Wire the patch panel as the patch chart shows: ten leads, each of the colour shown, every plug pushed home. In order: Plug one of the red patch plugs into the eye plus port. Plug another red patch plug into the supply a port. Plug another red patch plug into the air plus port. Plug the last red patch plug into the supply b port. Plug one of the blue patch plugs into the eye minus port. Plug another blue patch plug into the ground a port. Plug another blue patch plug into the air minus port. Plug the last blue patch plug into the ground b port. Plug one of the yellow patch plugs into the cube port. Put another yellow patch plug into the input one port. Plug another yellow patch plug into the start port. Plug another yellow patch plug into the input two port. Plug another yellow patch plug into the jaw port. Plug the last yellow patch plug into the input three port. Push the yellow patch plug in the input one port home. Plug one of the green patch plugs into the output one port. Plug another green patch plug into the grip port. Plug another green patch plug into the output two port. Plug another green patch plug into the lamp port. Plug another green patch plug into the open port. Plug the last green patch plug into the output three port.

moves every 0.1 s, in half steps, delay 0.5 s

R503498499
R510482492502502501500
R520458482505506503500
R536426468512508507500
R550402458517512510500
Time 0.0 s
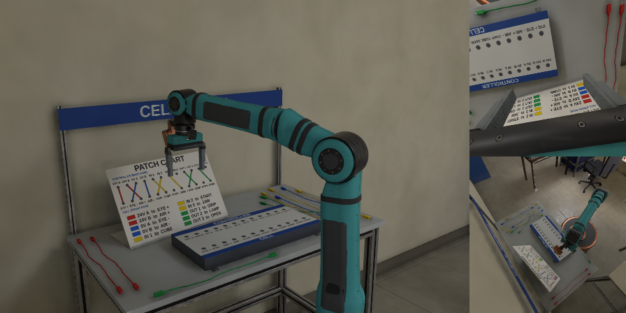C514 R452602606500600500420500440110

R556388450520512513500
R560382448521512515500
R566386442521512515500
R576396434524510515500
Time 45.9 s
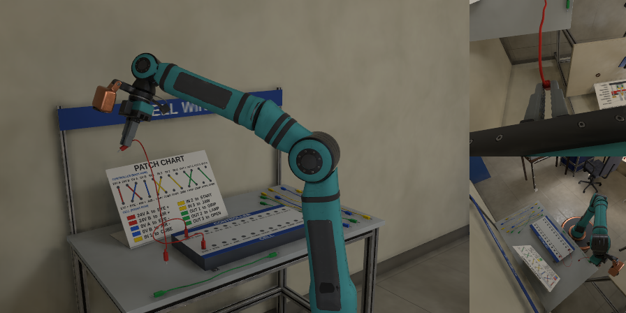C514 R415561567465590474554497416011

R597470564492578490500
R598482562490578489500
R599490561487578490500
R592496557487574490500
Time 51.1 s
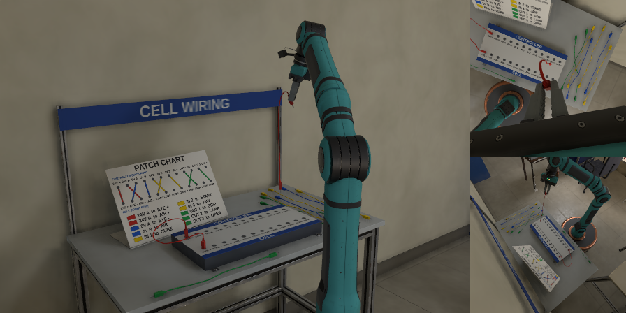C514 R549548650474594520544493589011

hold
hold
hold
hold
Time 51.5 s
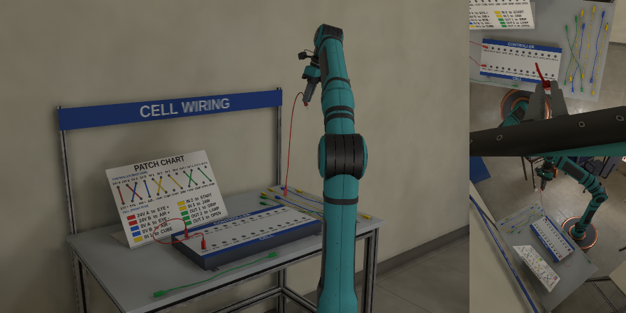C514 R559550655472594520557500582011

R496496495
hold
hold
hold
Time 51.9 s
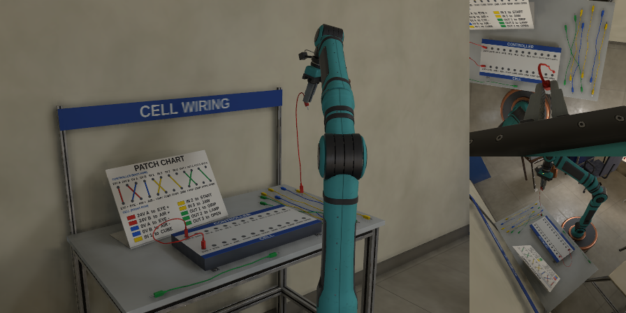C514 R559550655472594520557500582011

hold
hold
hold
hold
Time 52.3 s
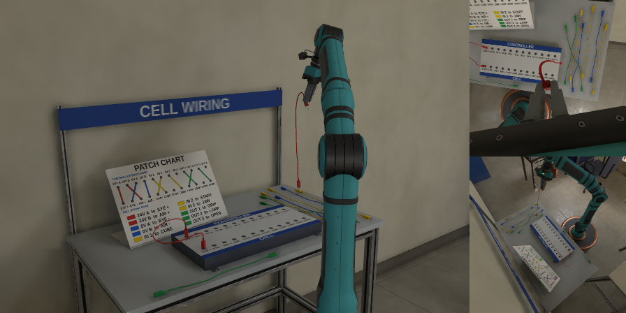C514 R559550655472594520557499582011

hold
hold
hold
hold
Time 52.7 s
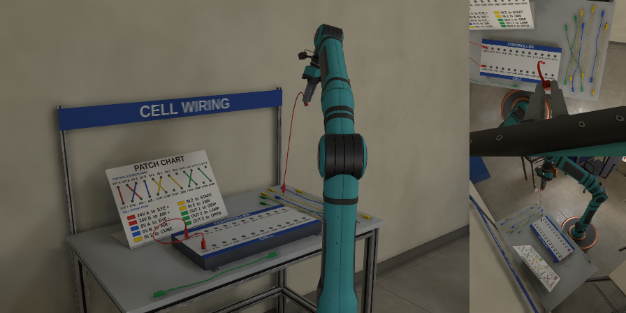C514 R558550655472594520557499582011

hold
hold
hold
hold
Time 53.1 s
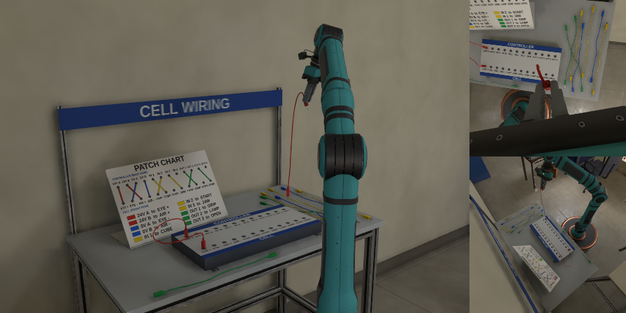C514 R558550655472594520557499582011

hold
hold
hold
hold
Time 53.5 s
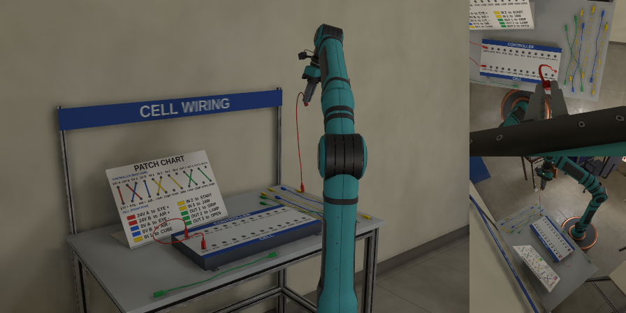C514 R558550655472594520557499582011

hold
R494532491497504501500
R486568489497508501500
R478606482497512498500
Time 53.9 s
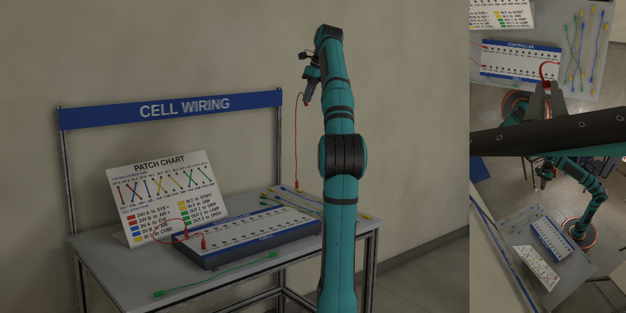C514 R558550655472594520557499582011

R470626477499512497500
R454632465501512498500
R433628452503510502500
R413612439506508506500
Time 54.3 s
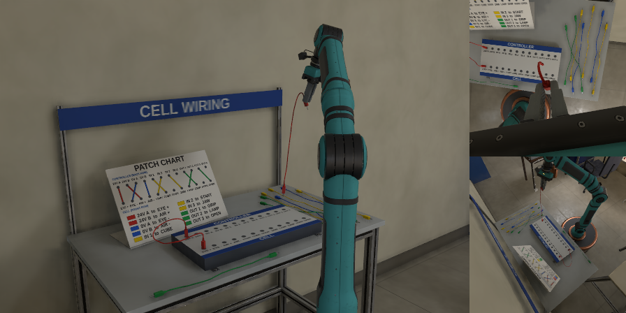C514 R558553655472594519558500581011

R399598431509506508500
R391588429513504510500
R390586427513502513500
R390592430512500515500
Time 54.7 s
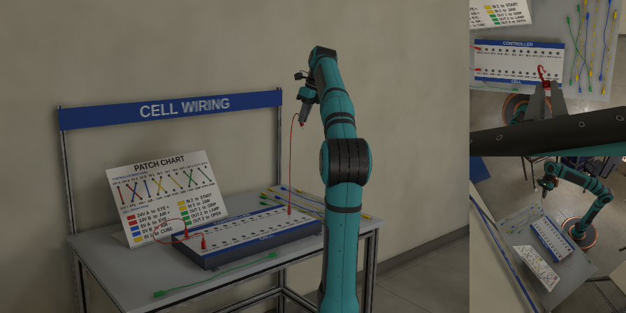C514 R551577650474594521564500577011

R393596434512500515500
R395602438510498513500
R398604440510498513500
R402610445510496513500
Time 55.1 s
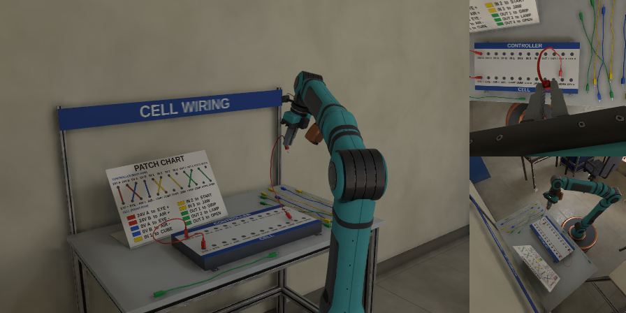C514 R535591640471592527567499575011

R404612446510494513500
R406610440510492513500
R405604430509490512500
R407592415508488514500
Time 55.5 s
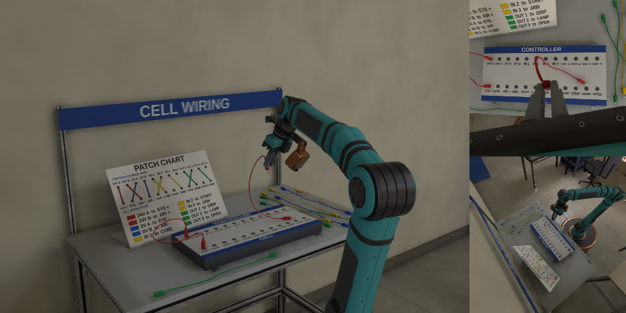C514 R515611628464587534567499574011

R410582405506486513500
R425578412504486512500
R442578427504488509500
R462572451
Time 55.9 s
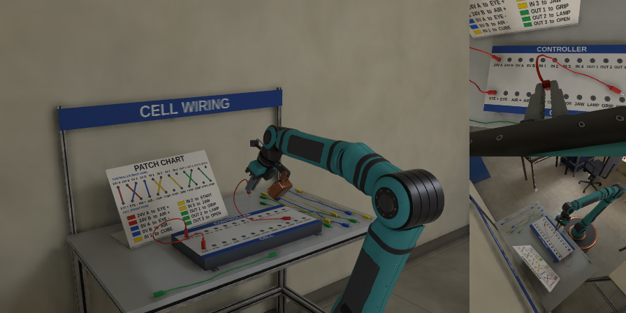C514 R501628620458583537565499576011

R478560470502496501500
R490538487
hold
hold
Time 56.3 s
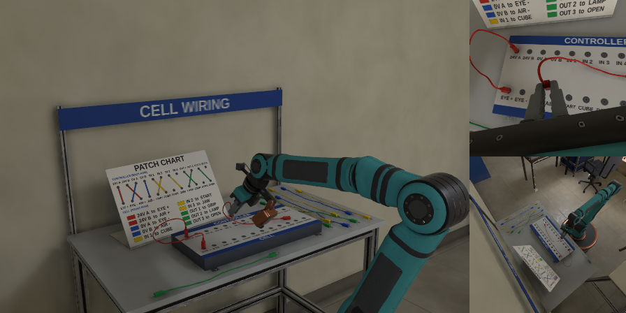C514 R486644604449578537559500581011

hold
hold
hold
hold
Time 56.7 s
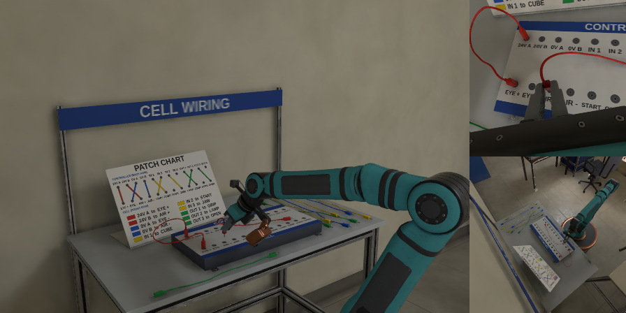C514 R483652601448577537558500582011

R502498501
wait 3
R500508500
R500516500
R500520500
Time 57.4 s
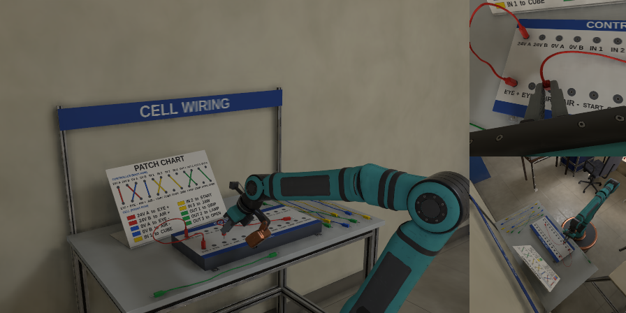C514 R483652601448577537557500582011

R500518500
R500516500
R501514498
R503510499
hold
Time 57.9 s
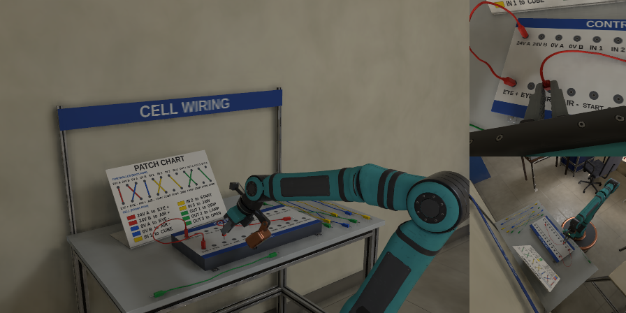C514 R483655601448577537557500582011

R500502500500500500500
hold
hold
R500506500
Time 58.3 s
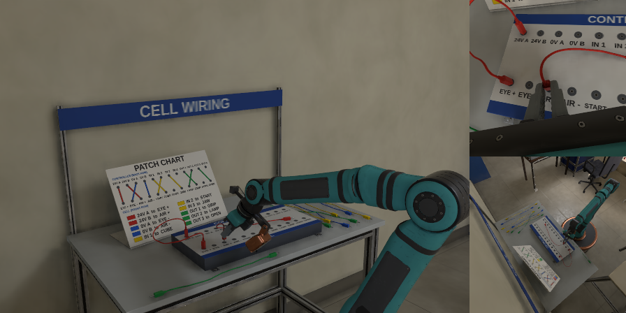C514 R483657601448577537558500582011

R500512500
R500516500
R500518500
R500516500
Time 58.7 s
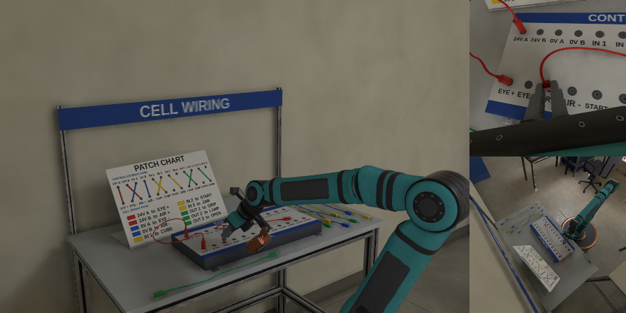C514 R483657601448577537558500582011

hold
hold
R500502500
R500496500
